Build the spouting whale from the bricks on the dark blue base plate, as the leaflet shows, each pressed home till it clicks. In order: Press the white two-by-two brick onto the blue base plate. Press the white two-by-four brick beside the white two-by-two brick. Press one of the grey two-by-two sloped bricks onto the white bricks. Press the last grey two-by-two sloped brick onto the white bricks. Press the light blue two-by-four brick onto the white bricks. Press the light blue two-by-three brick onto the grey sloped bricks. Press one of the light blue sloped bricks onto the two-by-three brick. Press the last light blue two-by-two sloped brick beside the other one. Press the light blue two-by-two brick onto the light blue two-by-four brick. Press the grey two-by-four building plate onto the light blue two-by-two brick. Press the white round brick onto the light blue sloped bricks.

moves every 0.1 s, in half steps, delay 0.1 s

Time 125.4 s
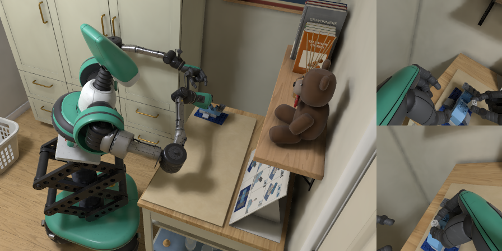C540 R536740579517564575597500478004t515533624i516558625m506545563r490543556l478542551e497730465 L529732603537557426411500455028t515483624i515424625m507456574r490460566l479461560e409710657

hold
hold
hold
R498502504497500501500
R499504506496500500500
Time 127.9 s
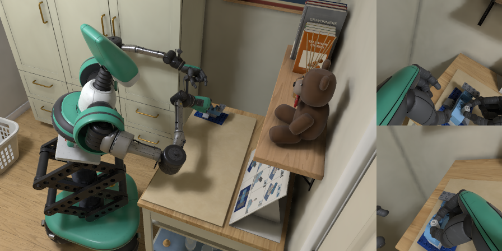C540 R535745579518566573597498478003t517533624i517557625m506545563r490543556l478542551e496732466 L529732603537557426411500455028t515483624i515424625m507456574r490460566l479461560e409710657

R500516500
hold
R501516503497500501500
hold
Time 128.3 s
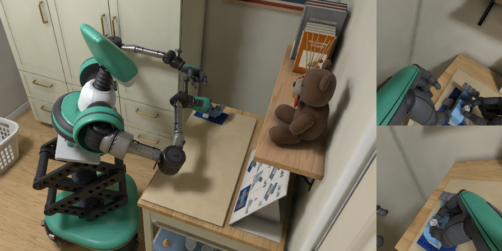C540 R535745579519565573597497478003t518533624i518557625m506545563r490543556l478542551e496732466 L529732603537557426411500455028t515483624i515424625m507456574r490460566l479461560e409710657

hold
R501510503t500518493i502482492 L497490501
R502504501t500506498i500494498 L491478500
R501500503t500499500i499500500 L486462497
Rt500499500i499501500e503492499 L479450496
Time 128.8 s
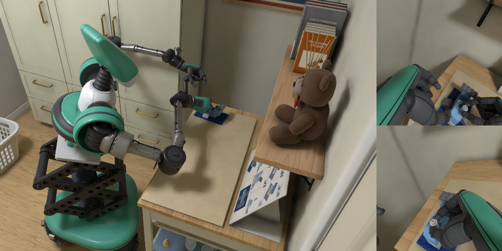C540 R535745579518566573597498478005t518531624i517558626m506545563r490543556l478542551e496732466 L527728603537557427411500455028t515483624i515424625m507456574r490460566l479461560e407710657

R499498502t500499500i500502500 L478444495
R498496499t500498500i500502500 L477446497
R499484493t500495500i500507500m500499502r500499501l500499501 L481460497
R499472479503498499500t499490500i499512500m500499505r500497503l500500503 L488474496
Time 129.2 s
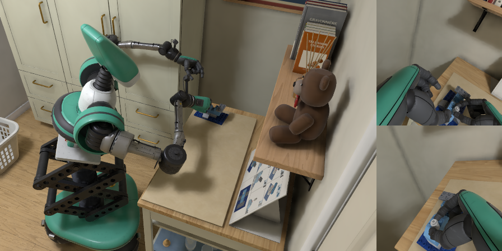C540 R535744579518566573597498478010t518528624i517562626m506545563r490542556l478542551e497731466 L522717602537557427411500455028t515483624i515424625m507456574r490460566l479461560e404708657

R497466453504498500500t498486500i498516500m500498507r500498506l500499504 L495488497
R496468428507500499500t498489500i498513500m500499507r500500505l501498506e487492426
R496474415509500500500m500500506r500500503l501498504e476492411
R497480411509498500500r500500502l500500502e467492407
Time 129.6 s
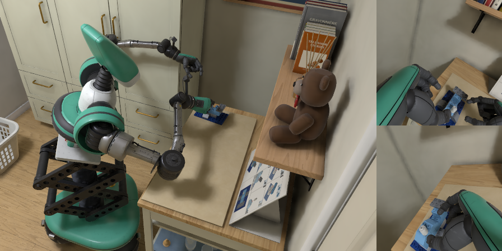C540 R535737566518562576598499478031t516515624i515578626m506543572r490541562l478540557e494729452 L522716602537557426411500455028t515483624i515424625m507456574r490460566l479461560e404708657

R497488411509498500500r500500502l500500502e459494405
R496496415509498500500r500500502e454494411
R497502436r500500502e461494432
R497506462r500500502l501499501
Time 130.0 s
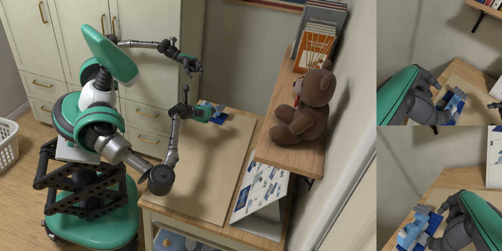C540 R534736549517558580598500479032t515514624i515579626m506544574r490540565l478540559e485728434 L522716602537557426411500455028t515483624i515424625m507456574r490460566l479461560e404708657

R499506484502500501500
R500502496m500500501
hold
hold
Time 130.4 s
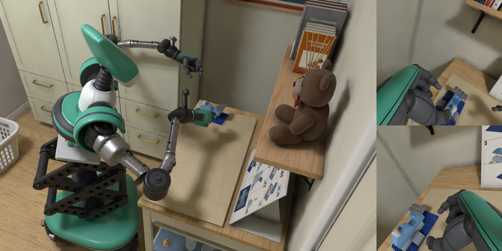C540 R534736547517557580598501479032t515514624i515579626m506544574r490540566l479539560e484728432 L522716602537557426411500455028t515483624i515424625m507456574r490460566l479461560e404708657

hold
hold
hold
hold
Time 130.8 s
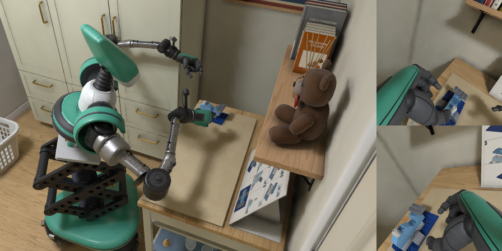C540 R534736547517557580598501479032t515514624i515579626m506544575r490540566l479539560e484728432 L522716602537557426411500455028t515483624i515424625m507456574r490460566l479461560e404708657

hold
hold
hold
hold
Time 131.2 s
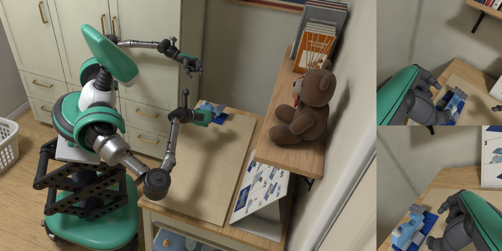C540 R534736547517557580598501479032t515514624i515579626m506544575r490540566l479539560e484728432 L522716602537557426411500455028t515483624i515424625m507456574r490460566l479461560e404708657

done
